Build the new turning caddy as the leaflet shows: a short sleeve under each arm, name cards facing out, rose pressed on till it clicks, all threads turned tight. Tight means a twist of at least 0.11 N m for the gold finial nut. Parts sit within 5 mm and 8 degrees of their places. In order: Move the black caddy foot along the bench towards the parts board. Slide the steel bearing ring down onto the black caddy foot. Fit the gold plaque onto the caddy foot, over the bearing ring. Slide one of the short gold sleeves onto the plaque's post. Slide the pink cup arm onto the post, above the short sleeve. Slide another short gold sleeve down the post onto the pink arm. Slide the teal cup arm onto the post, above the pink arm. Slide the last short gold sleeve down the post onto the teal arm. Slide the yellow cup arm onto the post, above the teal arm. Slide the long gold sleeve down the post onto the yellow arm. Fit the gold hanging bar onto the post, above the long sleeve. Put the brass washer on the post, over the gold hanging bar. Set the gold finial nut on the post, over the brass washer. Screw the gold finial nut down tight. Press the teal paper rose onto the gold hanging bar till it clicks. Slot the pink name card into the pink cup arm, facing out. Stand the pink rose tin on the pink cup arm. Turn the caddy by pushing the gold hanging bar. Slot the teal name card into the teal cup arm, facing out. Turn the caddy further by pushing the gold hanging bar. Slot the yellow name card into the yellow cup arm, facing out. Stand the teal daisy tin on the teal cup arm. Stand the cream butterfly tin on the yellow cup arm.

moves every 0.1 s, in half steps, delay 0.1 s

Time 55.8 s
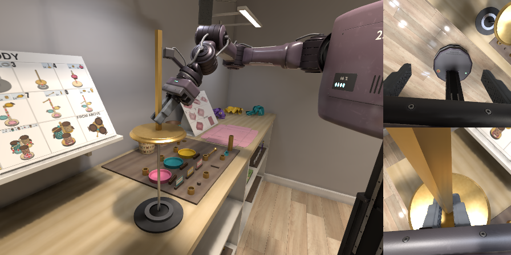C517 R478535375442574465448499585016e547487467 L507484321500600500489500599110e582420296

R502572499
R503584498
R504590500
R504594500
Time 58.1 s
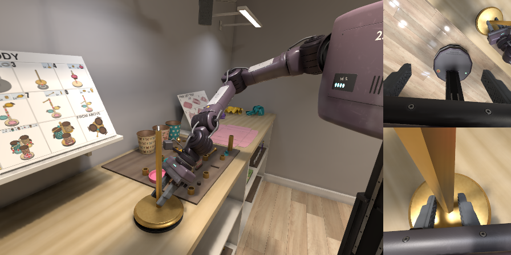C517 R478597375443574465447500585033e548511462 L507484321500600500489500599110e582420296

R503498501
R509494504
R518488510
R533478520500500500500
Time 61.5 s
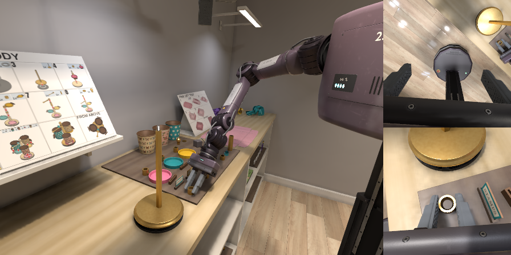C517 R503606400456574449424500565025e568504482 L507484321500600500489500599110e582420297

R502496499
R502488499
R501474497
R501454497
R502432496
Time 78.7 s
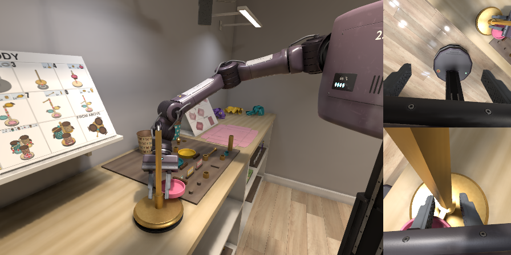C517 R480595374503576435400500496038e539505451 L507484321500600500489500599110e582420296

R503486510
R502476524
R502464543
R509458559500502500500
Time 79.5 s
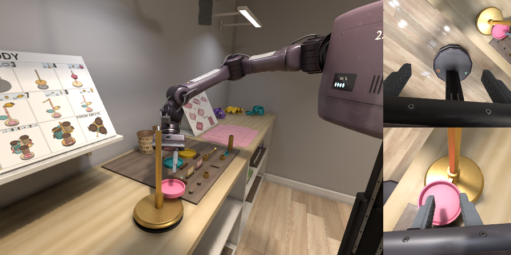C517 R485584395500576435400500499038e548498467 L507484321500600500489500599110e582420296

R569516571500510500500
R572524567497510499500
R573526566497510499500
R573526566500512500500
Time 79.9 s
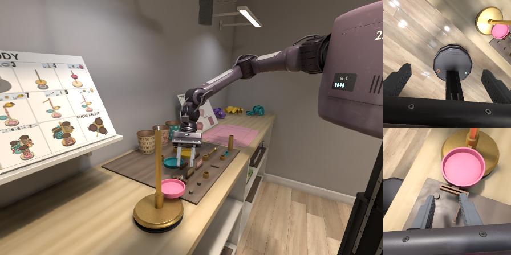C517 R500588412495575434400500508038e564496481 L507484321500600500489500599110e582420296

R572526564500512500500
R566522561498510501500
R556518553498508501500
R544514539499506498500
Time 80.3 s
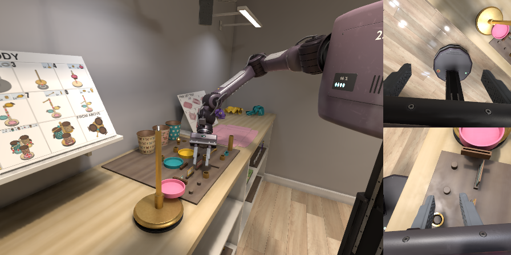C517 R515593426489575434401499516038e580493489 L507484321500600500489500599110e581420296

R530510524
R516504511500502500500
hold
hold
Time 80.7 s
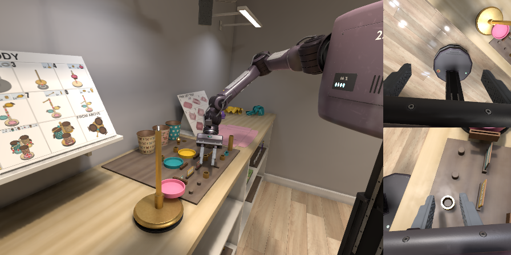C517 R520595431488574434402500519038e586492491 L507484321500600500489500599110e581420296

hold
R502508496
R502520492
R500534488
R501540486
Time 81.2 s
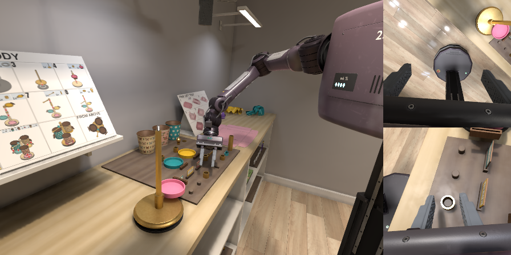C517 R520598431488574434402500519038e585493490 L507484321500600500489500599110e581420296

R500534488
R501524495
R502510496
R503502498
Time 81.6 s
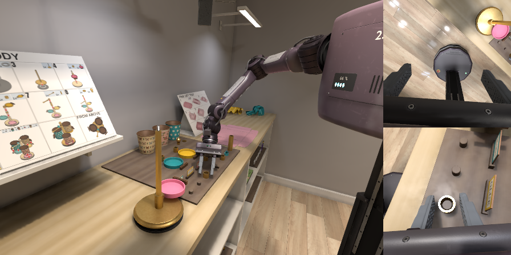C517 R520605429488574434402500519038e580496489 L507484321500600500489500599110e581420296

hold
hold
R501498497500500500462
hold
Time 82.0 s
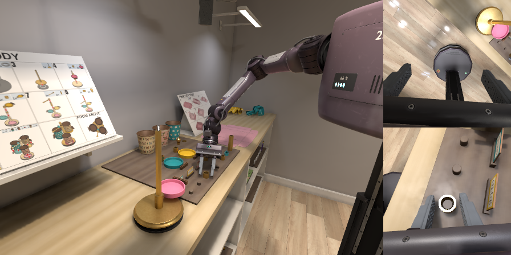C517 R520606429488574434402500519038e580497488 L507484321500600500489500599110e581420296

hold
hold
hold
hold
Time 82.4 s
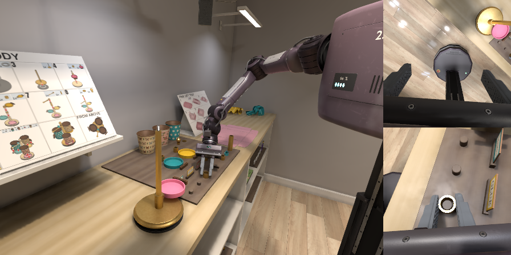C517 R520606428488574434402500519024e580497488 L507484321500600500489500599110e581420296

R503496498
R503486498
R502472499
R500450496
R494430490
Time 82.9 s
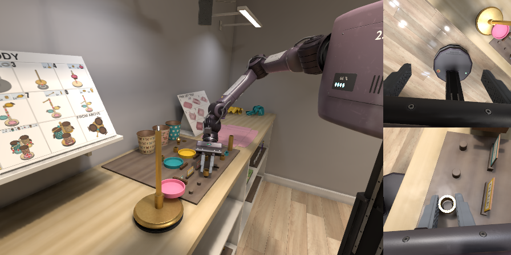C517 R520603428488574434402500519024e581495489 L507484321500600500489500599110e581420296

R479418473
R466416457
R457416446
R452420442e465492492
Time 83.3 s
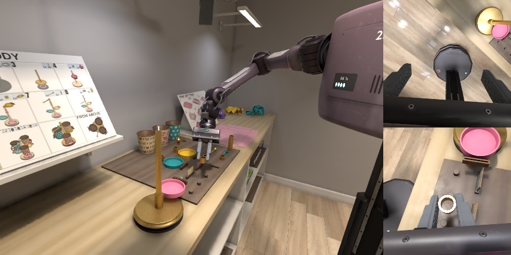C517 R514584422487574434402500519025e585491491 L507484321500600500489500599110e581420296

R451420440
R452420442
R457422442
R455420443
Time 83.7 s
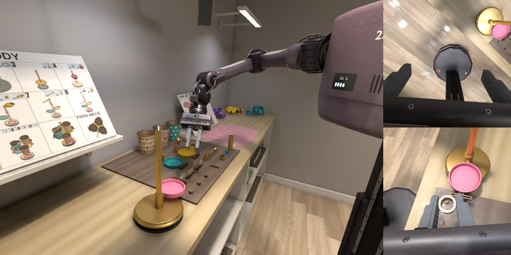C517 R503566409488574434402500519024e577490488 L507484321500600500489500599110e581420296

R452420442
R452420442
R452420442
R455422443
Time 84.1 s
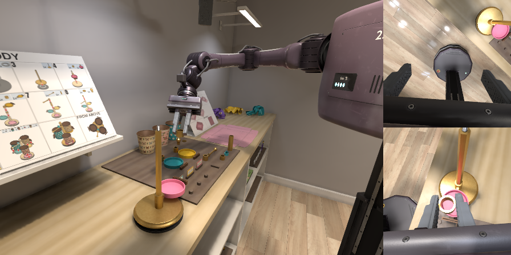C517 R492549397488574434402500519024e566488483 L507484321500600500489500599110e581420296

R461430449
R468440456
R479458468
R489474481
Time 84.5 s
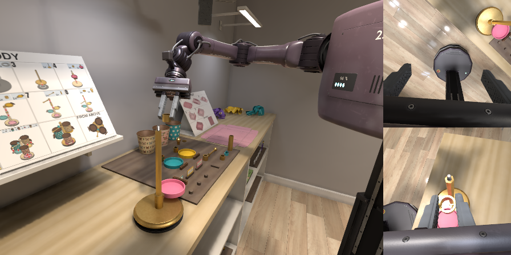C517 R483534386488574434402500518024e555484475 L507484321500600500489500599110e581420296

R495486491
hold
hold
hold
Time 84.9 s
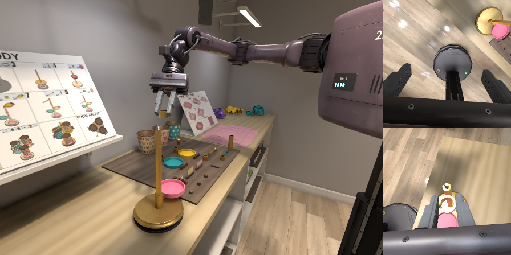C517 R481532385488574434402500519024e553483473 L507484321500600500489500599110e582420296

hold
R501500486e490492494
R500500472
R496500458
R494504450
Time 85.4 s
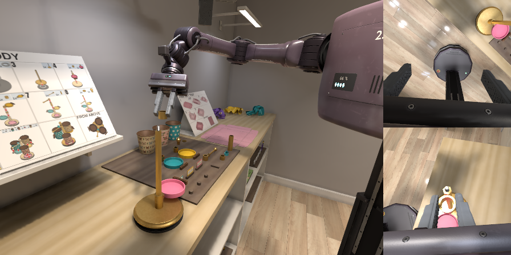C517 R481533382488574434402500518024e552482472 L507484321500600500489500599110e581420296

R496514461
R499522478
R502526492
R503526498
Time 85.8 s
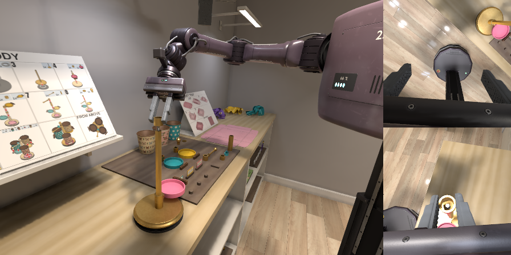C517 R480536374488575434402500518024e547483468 L507484321500600500489500599110e581420296

R504524500
R504526500
R502542499
R502562499
